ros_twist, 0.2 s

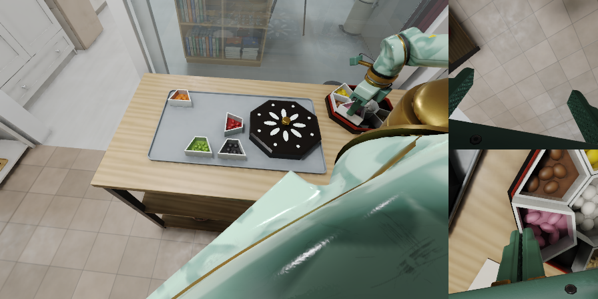R 205 -654 70, 0 0 -100, -2 -100 0, 2. L 342 384 121, 0 0 -100, 0 100 0, 110. Base. Camera 139 -45 548, 40 -34 -85, -65 -76 0

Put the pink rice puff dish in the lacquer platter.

right_twist: {linear: {x: 0.001, y: -0.003, z: -0.021}, angular: {x: 0.00, y: 0.00, z: 0.00}}
right_gripper: {position: 0.000}
left_twist: {linear: {x: 0.000, y: 0.000, z: 0.000}, angular: {x: 0.00, y: 0.00, z: 0.00}}
left_gripper: {position: 0.110}
cmd_vel: {linear: {x: 0.000, y: 0.000}, angular: {z: 0.00}}
